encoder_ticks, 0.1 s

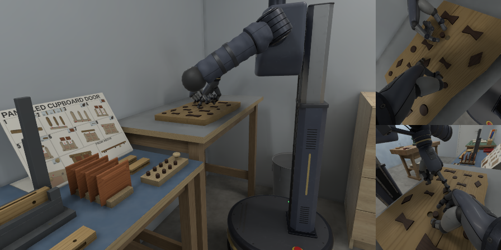R joints 81 42 -112 78 145 -74 -61, 415 -175 887, -64 3 -76, 2 100 1, 18, tips 15 24 124, 15 70 125, 7 43 74, -10 40 66, -21 40 59. L joints 58 17 -84 122 48 -97 71, 322 -23 889, -35 17 -92, -83 41 39, 13, tips 35 -75 98, 21 -42 64, 4 -163 88, -10 -37 59, -22 -37 54. Torso joints 724. Base. Camera 92 1173 1133, 30 -91 -27, -95 -30 -5
2967,2529,772,2936,3697,1206,1357,18,15,24,124,15,70,125,7,43,74,-10,40,66,-21,40,59,2711,2246,1088,3431,2592,943,2858,13,35,-75,98,21,-42,64,4,-163,88,-10,-37,59,-22,-37,54,724,0,0,2048

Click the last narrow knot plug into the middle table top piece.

2967,2527,773,2933,3697,1205,1357,17,15,24,124,15,69,125,6,43,73,-10,40,66,-22,40,59,2707,2244,1091,3408,2618,942,2846,0,33,-78,95,20,-42,64,-3,-146,109,-10,-37,59,-22,-37,55,723,0,0,2048
